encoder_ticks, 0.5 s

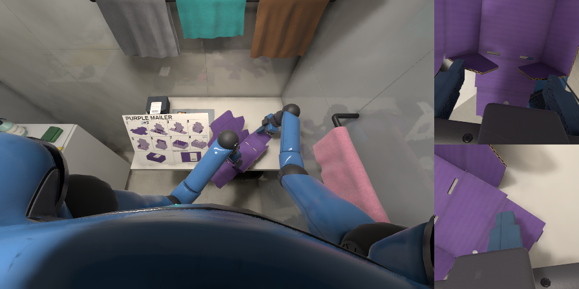R joints 4 29 64 26 -91 -96, 620 -153 40, 5 43 -90, 100 5 8, 0. L joints -34 4 114 1 -109 -4, 405 -9 93, 13 -10 -99, -63 -78 0, 94. Torso joints 754. Base. Camera 94 10 801, 47 7 -88, 15 -99 0
2089,2383,2772,2342,1009,952,0,1658,2092,3343,2055,812,1997,94,754,0,0,2048

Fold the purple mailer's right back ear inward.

2095,2339,2844,2343,976,948,0,1622,2067,3373,2050,804,2042,94,754,24,13,2039
